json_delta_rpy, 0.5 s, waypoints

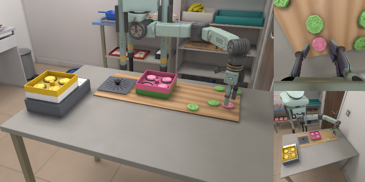R 669 479 50, 0 0 -100, -91 41 0, 60. Base. Camera 1719 247 656, -86 -16 -49, -17 99 -2

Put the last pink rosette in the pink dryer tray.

{"arm": {"position": {"x": 0.6, "y": 0.0, "z": -7.6}, "rotation": {"roll": 0.2, "pitch": -0.1, "yaw": 0.1}}, "base": {"forward": -0.1, "left": 0.2, "turn_left": 0.0}}
